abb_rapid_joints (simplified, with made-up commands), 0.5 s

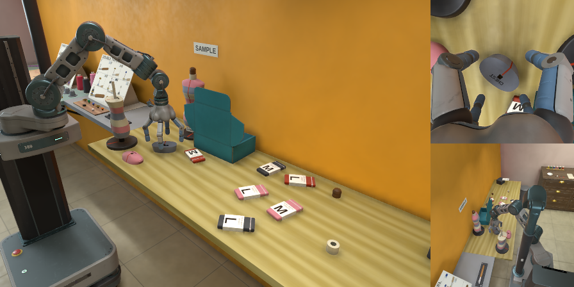R joints -31 -37 38 97 0 45 21, 364 469 55, 0 0 -100, 69 72 0, 127, tips 0 -73 157, 73 0 157, 0 73 158, -73 0 157. Torso joints 576. Base. Camera 1449 -173 634, -68 59 -44, 66 75 -1
MoveAbsJ [-30.6,-36.6,37.8,97.2,0.0,45.2,20.8], v10, fine, tool0;
g_MoveTo 127.0;
Set_thumb [0.0,-72.7,157.5];
Set_index [72.6,0.0,157.2];
Set_middle [0.0,73.3,157.6];
Set_ring [-73.2,0.0,157.3];
Set_torso [576.4];
Set_base [0.0,0.0,0.0];

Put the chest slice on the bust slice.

MoveAbsJ [-30.8,-36.4,42.4,97.1,0.0,40.7,20.8], v80, fine, tool0;
g_MoveTo 114.6;
Set_thumb [0.0,-63.7,157.5];
Set_index [62.6,0.0,157.2];
Set_middle [0.0,64.3,157.6];
Set_ring [-64.2,0.0,157.3];
